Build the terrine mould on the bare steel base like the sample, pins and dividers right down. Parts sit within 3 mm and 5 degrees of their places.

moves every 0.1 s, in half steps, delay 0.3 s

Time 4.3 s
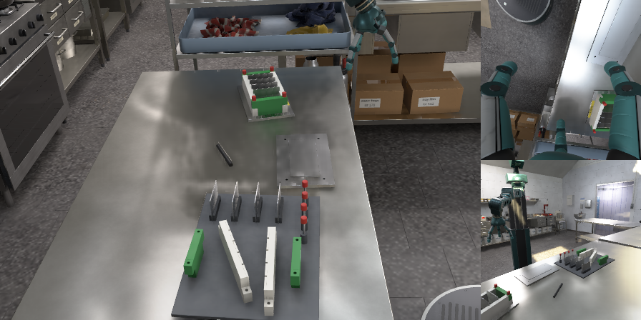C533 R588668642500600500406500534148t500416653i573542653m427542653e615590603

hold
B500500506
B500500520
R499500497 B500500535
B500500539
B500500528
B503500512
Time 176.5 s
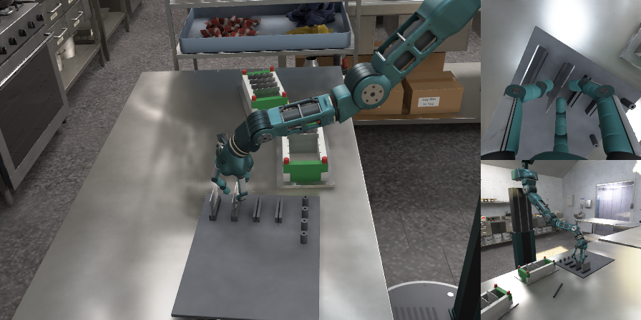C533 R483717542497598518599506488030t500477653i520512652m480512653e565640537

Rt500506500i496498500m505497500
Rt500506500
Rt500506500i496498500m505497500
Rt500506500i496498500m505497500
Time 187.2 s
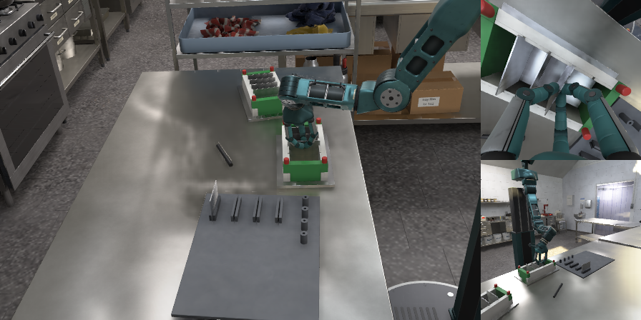C533 R535716598517598505495506400003t500488653i507504652m492505652e586655557

hold
hold
hold
R500478500t500497500i503501500m497502500
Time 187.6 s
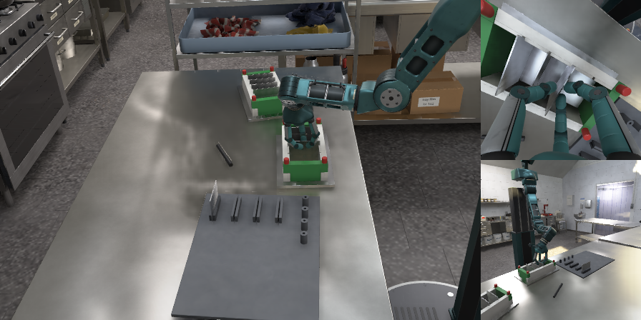C533 R535717598517598505495506400015t500483652i513508652m488507652e587655557

R499458497500498500500t500493500i506504500m494504500
R482450485502488501500
R466456469503476503500
R453468458503468503500
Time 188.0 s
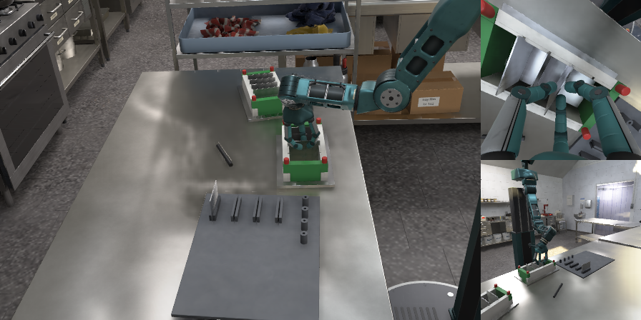C533 R535715598517598505495506400017t500483653i514508652m486508652e587655557

R446482454503464503500
R442486452502462505500
R444488453502462505500
R446490454504464506500
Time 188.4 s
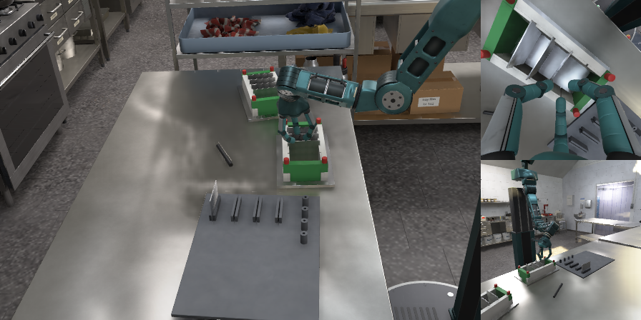C533 R529706593514599509510508401029t500477653i520511652m480511652e586655554

R446492454504464506500
R446494454502462507500
R444494453500462506500
R446494454502464507500
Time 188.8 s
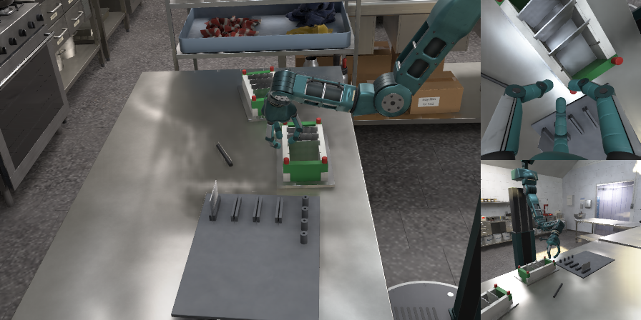C533 R516703583507599515536512407030t500477653i520512652m480511652e584654550

R446494454502464507500
R446496454500462506500
R446496454499462508500
R446498454499464508500
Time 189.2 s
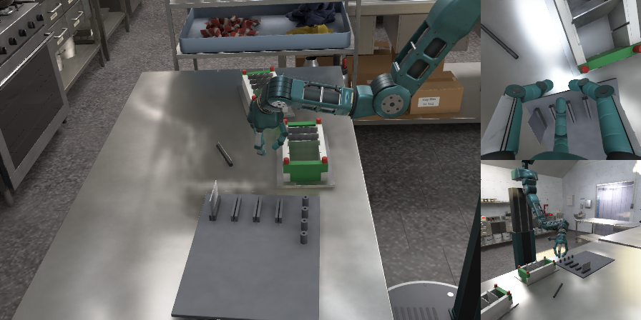C533 R504702573499598518559515421030t500477653i520512652m480511652e581653546

R446498456499464508500
R446498456497462508500
R446500456498462506500
R446500456498462506500
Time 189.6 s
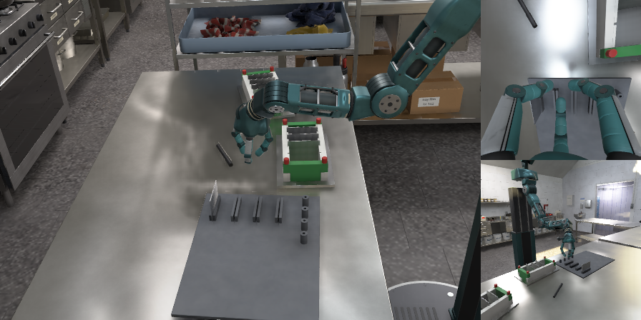C533 R493701564489598516578519440030t500477653i520512652m480511652e578651544

R446500456497464508500
R447502456497466508500
R452502460495468507500
R464504470496474505500
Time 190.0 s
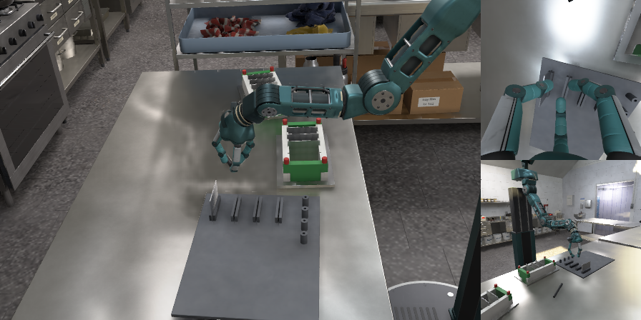C533 R481701554481598511590522463030t500477653i520512652m480511652e573648543

R475506481499482504500
R487504489499490502500
hold
hold
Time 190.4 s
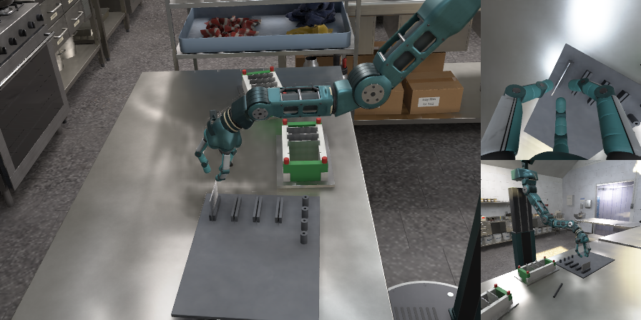C533 R470702546475597504595525484030t500477653i520512652m480511652e567643542

hold
hold
R500510500e500512500
R500526500e500526500
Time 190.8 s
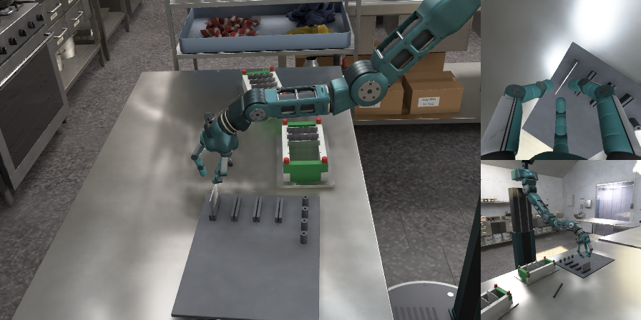C533 R469702544474597503596526488030t500477653i520512652m480511652e566641542

R500536500e500538500
R500534500e500538500
R500524500e500526500
hold
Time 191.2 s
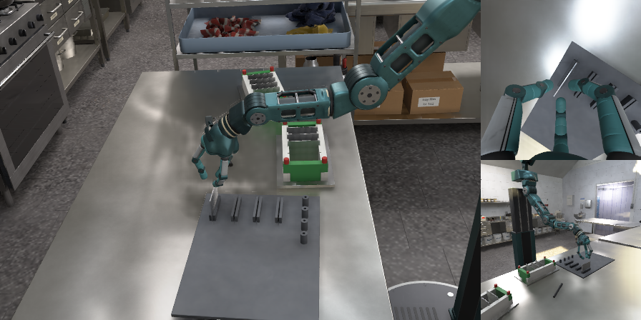C533 R469706544474597503596526488030t500477653i520512652m480511652e566644542

hold
R500498500
hold
hold
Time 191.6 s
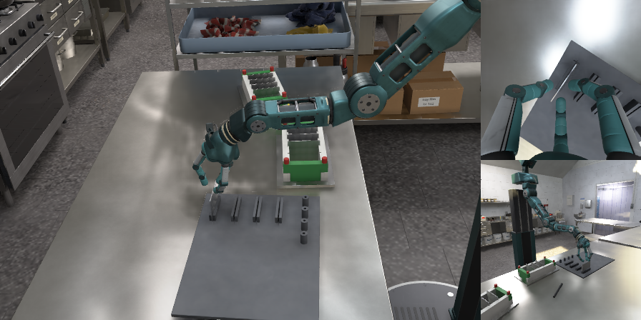C533 R469710544474597503596526488030t500477653i520512652m480511652e566649542

R500518500
R500534500500502500500
R499538502
R500530500
R500518500
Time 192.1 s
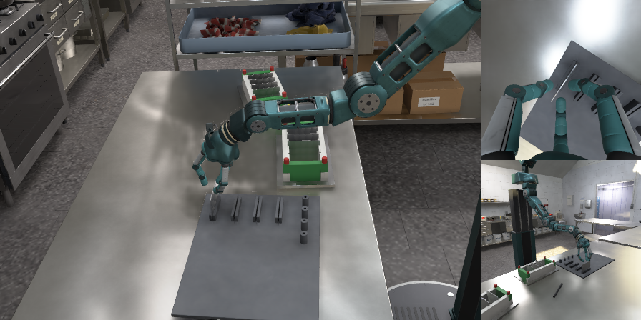C533 R469711544474597503596526488030t500477653i520512652m480511652e565649542

hold
hold
Rt500503500i498499500m502499500
Rt500505500i496498500m504498500
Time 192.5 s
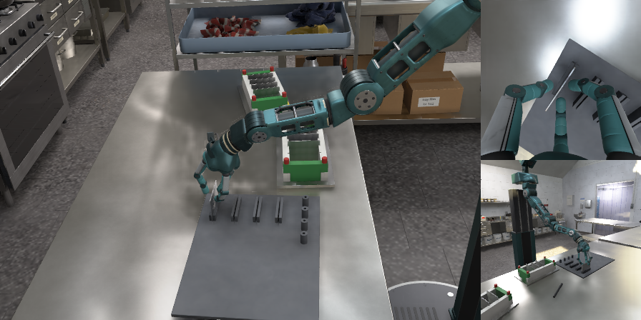C533 R469718544475597503596526487030t500477653i520512652m480511652e563647542

Rt500505500m504498500
Rt500505500i496498500m504497500
Rt500505500i496498500m504497500
Rt500505500i496498500m504497500
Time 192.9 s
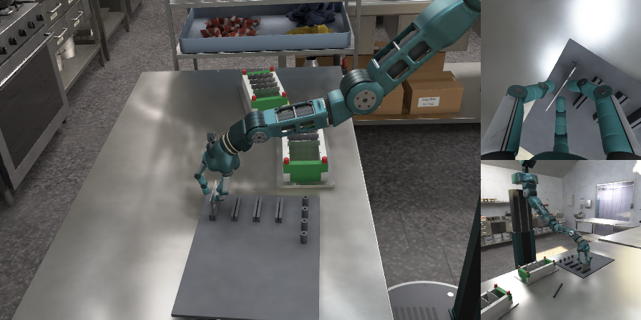C533 R469718544474597503596526487022t500481653i517510652m483510653e563647542

Rt500505500i496497500m505497500
Rt500505500i495497500m505497500
Rt500505500i495497500m505497500
Ri495497500m505497500
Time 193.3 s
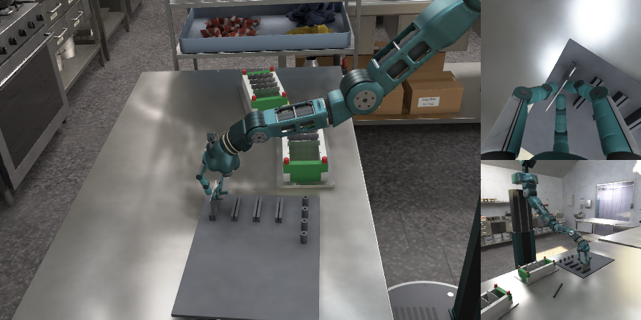C533 R469718544474597503596526487013t500486653i514508653m487507653e563647542

Rt500500499i495497499m506497499
Ri494497499
Rt500507497i495497497m506497496
Rt500513495i490494494m511494493
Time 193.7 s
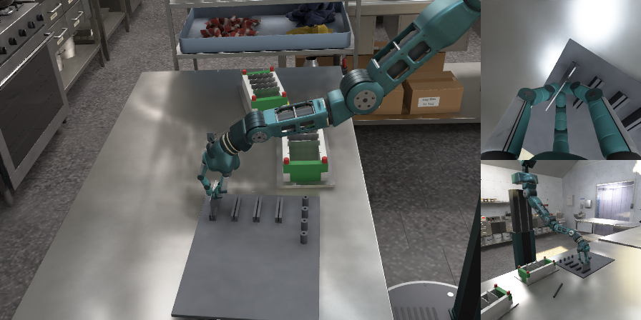C533 R469717544474597503596526487005t500489654i509505653m491505654e563647542

Rt500517492i485491489m516491488
Rm517490488
Ri485491489
hold
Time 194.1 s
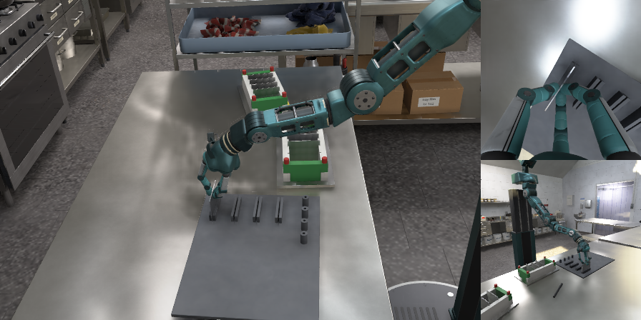C533 R469718544475597503596526487001t500489653i507504653m493504653e563647542

R497496501
R497480501
R497458501
R498430499
R500414500
R502426501
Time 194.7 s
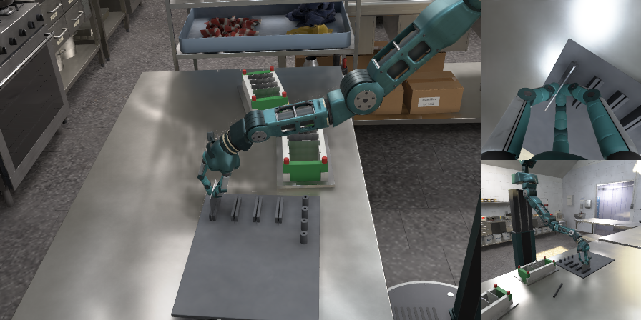C533 R469716544475597503596525487000t500489653i506503652m494504652e564647542

R500446500t500515492
R500470500
hold
hold
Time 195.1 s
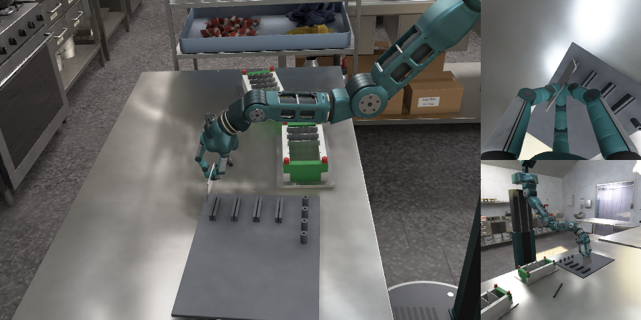C533 R469701544474597503596526487000t500490653i506503651m494503652e566650542

hold
R509482505500506500500
R519466513501512498500
R536464523499524496500
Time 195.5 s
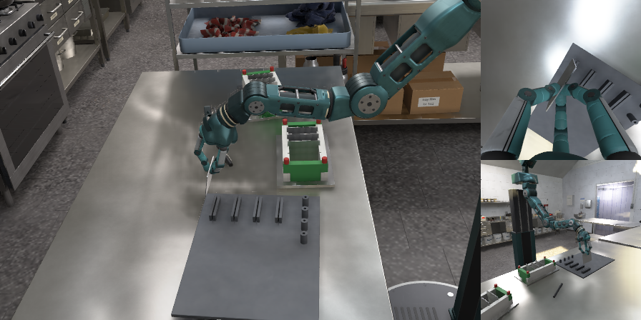C533 R468698544474597503596526487000t500490653i506503651m494503652e566650542

R550470532500532494500
R557476537500538494500
R558482539498540493500
R558488539498540493500
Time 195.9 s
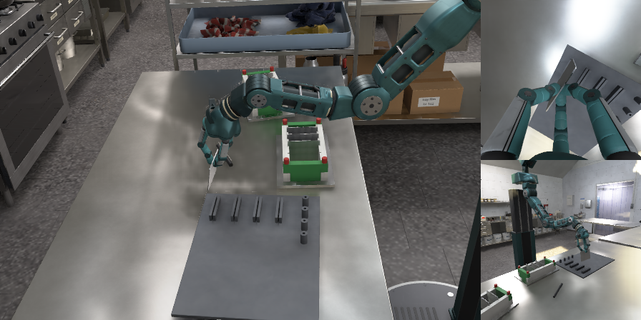C533 R473692547476597505595524479000t500490653i506503651m494503652e568651542

R558490541498538493500
R558494539498538495500
R558496539498540495500
R558498539496540492500
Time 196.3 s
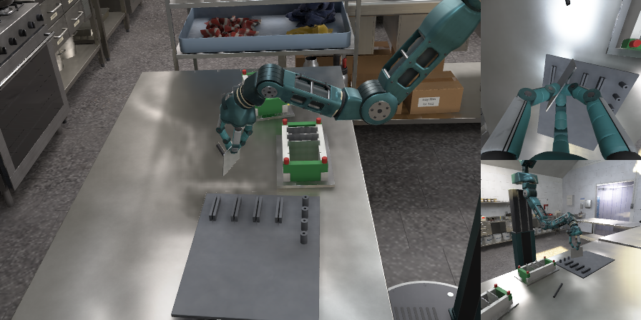C533 R485688555482598510586520453000t500490653i506503651m494503652e573655543

R558498541496540492500
R558500541496538494500
R558502539496538494500
R560504540496540494500
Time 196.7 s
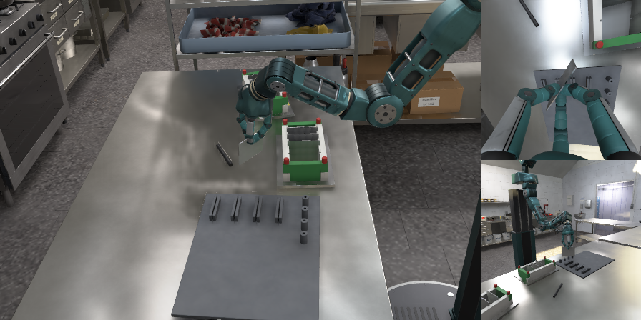C533 R497687563489599511570516430000t500490653i506503651m494503652e577658544

R558506539495540496500
R558508539495538496500
R558510539495538496500
R560514542495538496500
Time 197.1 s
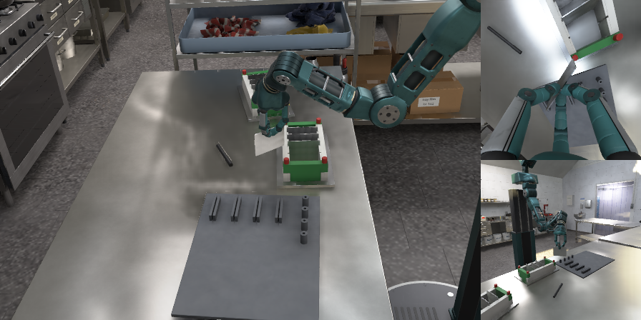C533 R510688572496599510547511412000t500490653i506503651m494503652e581660547

R558514541495538496500
R556520539494538498500
R551526535496534499500
R536534523498524499500
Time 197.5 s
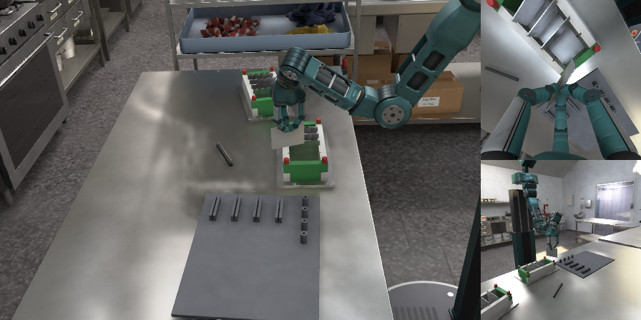C533 R524691581500600506517506402000t500490653i506503651m494503652e586663551

R517536512498512499500
R505528504
R500514500
R498504499
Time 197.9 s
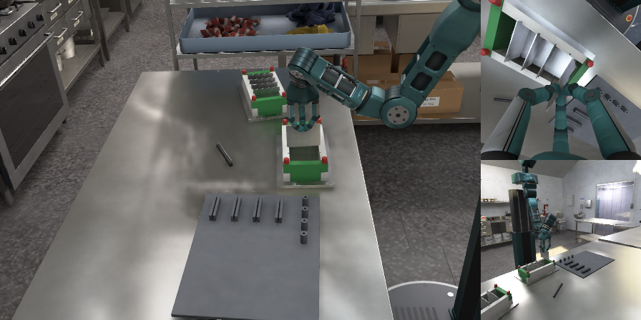C533 R533696587502600503497503400000t500490653i506503651m494503652e590665553

R498502499
hold
hold
hold
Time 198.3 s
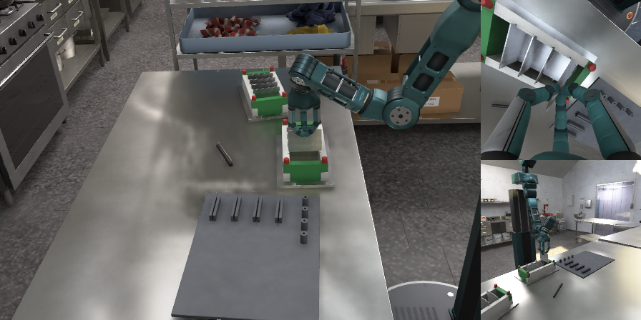C533 R534700588502600502495502400000t500490653i506503651m494503652e592665553

R501500498504500501500
R501502498508500503500
R500502500508502503500
R502502501508502503500
hold
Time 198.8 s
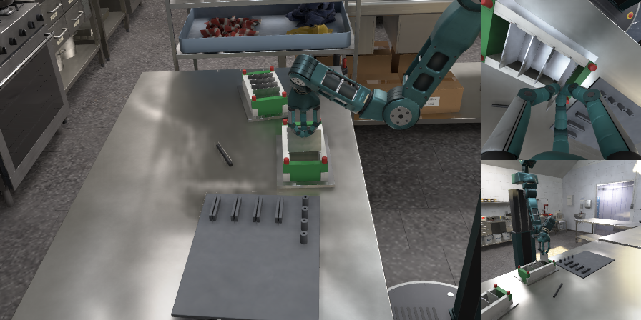C533 R534700588502600503496503400000t500490653i506503651m494503652e592665553

hold
hold
R498500499
R500504500
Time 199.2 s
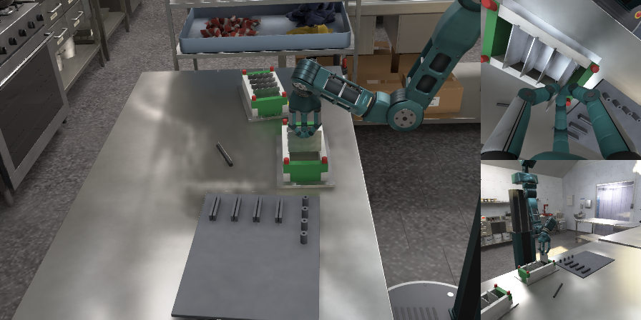C533 R534701588500600508495508400000t500490653i506503651m494503652e594666551

R501506498
R503506499
hold
R501502498
hold
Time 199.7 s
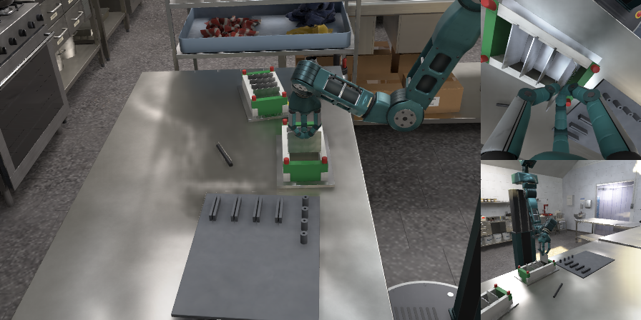C533 R534702588500600508495508400000t500490653i506503651m494503652e594666551

R499500502
R501502504
R499504502
R501506498
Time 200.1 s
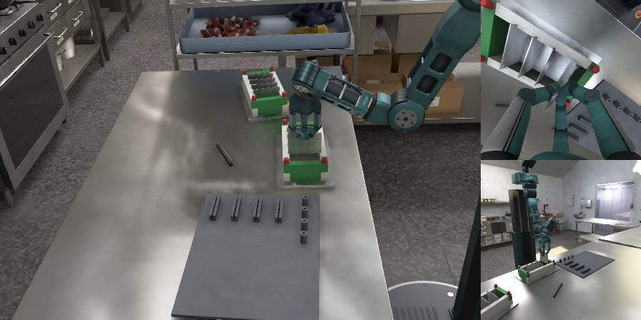C533 R534702587500600508495508400000t500490653i506503651m494503652e594666551

R501506498
R501506498
hold
R500500500
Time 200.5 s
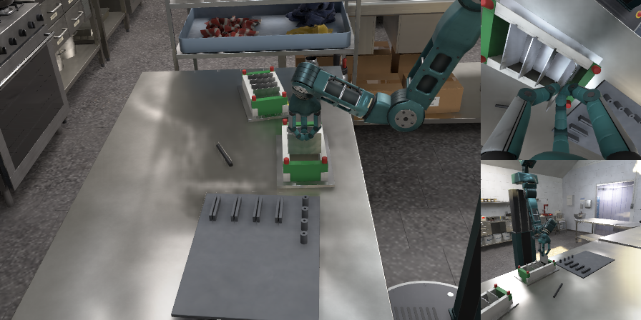C533 R534703588500600508495508400000t500490653i506503651m494503652e594666551

hold
hold
R500512500
R500526500
R502536501
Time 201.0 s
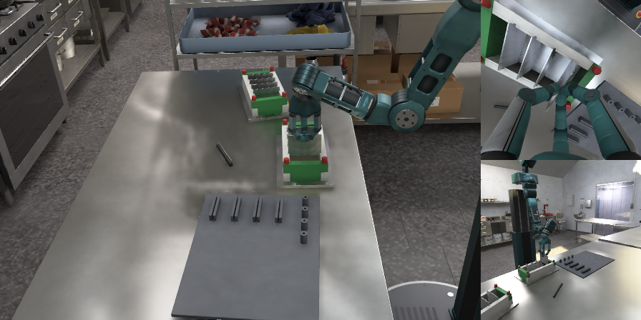C533 R534704588500600508495508400000t500490653i506503651m494503652e595667551

R502536501
R500534500
R500530500
R500522500
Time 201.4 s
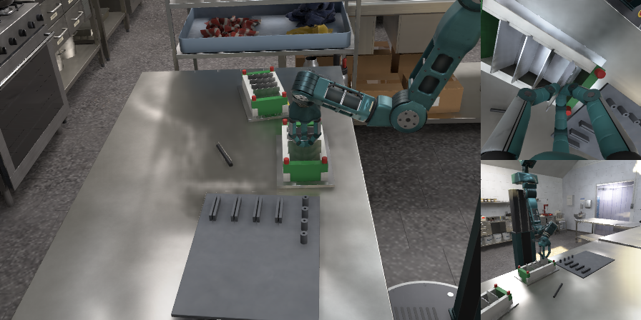C533 R534710588500600508495508400000t500490653i506503651m494503652e596667551

R500514500
R500506500
hold
hold
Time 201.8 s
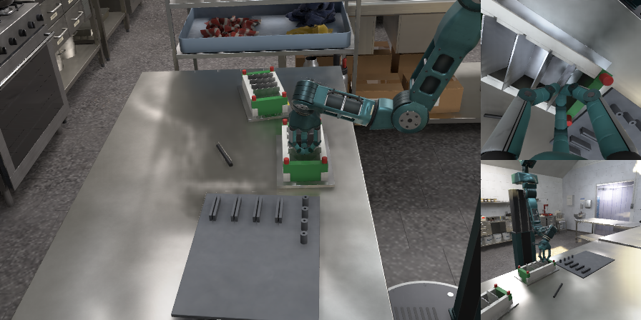C533 R534715588500600508495508400000t500490653i506503651m494503652e597667551

Rt500508496i493496495m508495495
Rt500499500i499500500m501500500
Ri501500500m499500500
Rt500499500i501501500m499501500
R500502500t500499499i502501499m498501499
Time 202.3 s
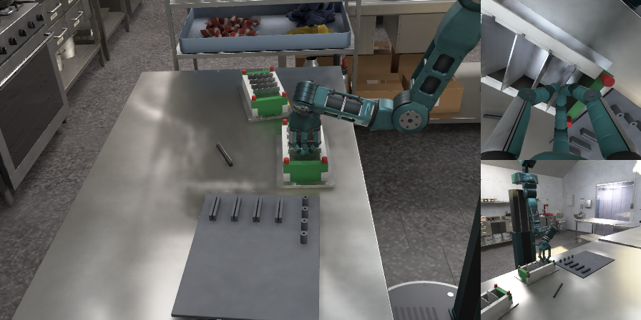C533 R534716588500600508495508400000t500490653i506504651m494504652e597667551

Rt500498499m498501499
Rt500495499i505503500m494503500
Ri506503501
Rt500498500
hold
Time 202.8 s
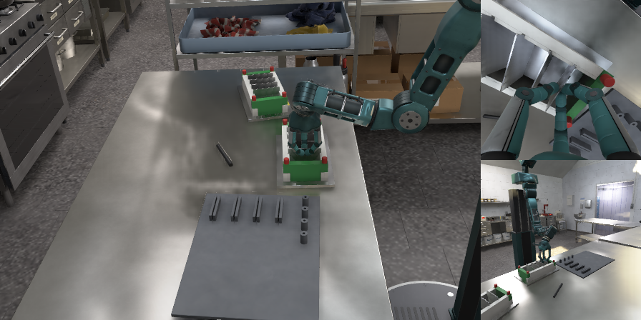C533 R534716588500600508495508400005t500487653i508505651m492505652e597667551

R500488500t500496500i505503500m494503500
R500466500t500492500i508505500m491505500
R503440499
R509416499
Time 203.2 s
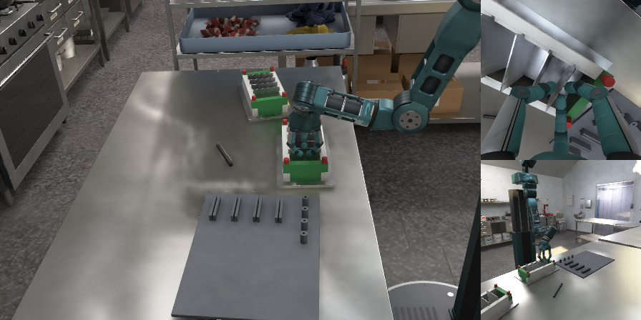C533 R534716588500600508495508400015t500483653i514508652m487508652e597667551

R529412497
R556428496t500499500
R569456497
R560480498
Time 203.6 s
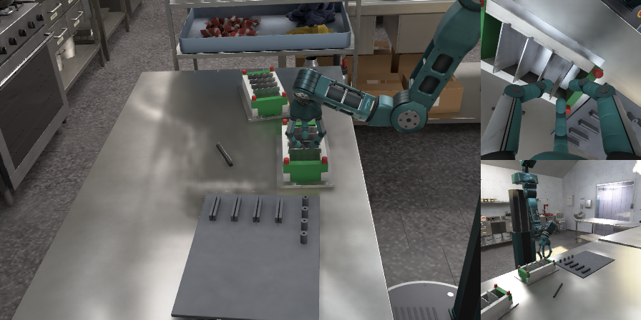C533 R535704588500600508495508400032t500475653i521512652m479512652e596667551

R539494497
R518498498
hold
hold
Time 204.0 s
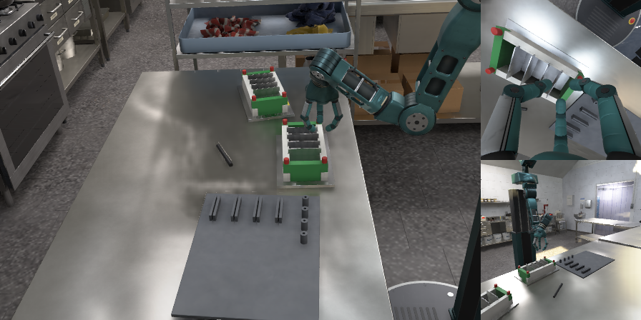C533 R547694587500600508495508400034t500475653i522513652m478513652e602669550

hold
hold
R500500500
hold
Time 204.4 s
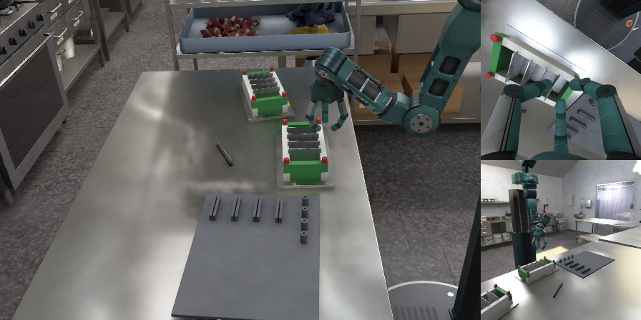C533 R549693587500600508495508400034t500475653i522513652m478513652e604669550

hold
hold
hold
hold
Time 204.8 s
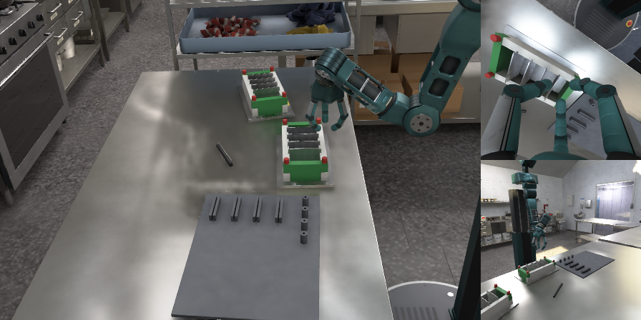C533 R549693587500600508495508400034t500475653i522513652m478513652e604669550

hold
hold
hold
hold
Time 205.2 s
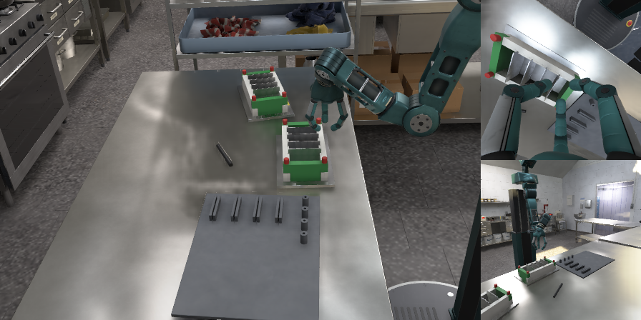C533 R549694587500600508495508400034t500475653i522513652m478513652e604669550

hold
hold
hold
hold
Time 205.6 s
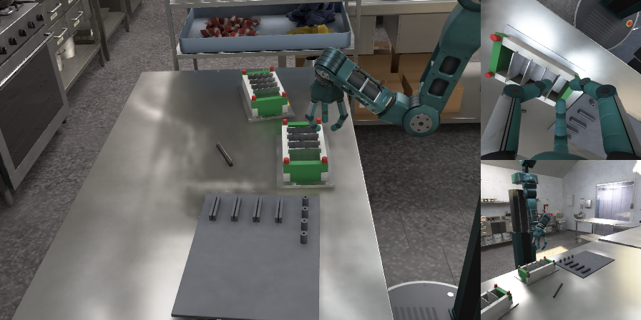C533 R549694587500600508495508400034t500475653i522513652m478513652e604669550

done
